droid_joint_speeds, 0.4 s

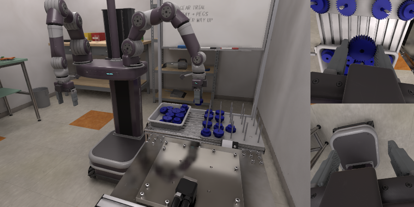R joints -17 18 40 112 0 10 16, 333 -106 131, 0 0 -100, 0 -100 0, 94. L joints 83 28 37 86 0 26 1, 107 595 141, 1 6 -100, 99 -10 0, 50. Torso joints 579. Base. Camera 1087 691 524, -87 -31 -39, -33 94 -2

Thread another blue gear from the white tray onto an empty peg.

[0.00, 0.00, 0.00, 0.00, 0.00, 0.00, -0.01, 0.00, 0.15, 0.65, -0.41, -0.78, 0.00, 0.48, -0.16, 0.57, 0.000, 0.000, 0.000, 0.000]
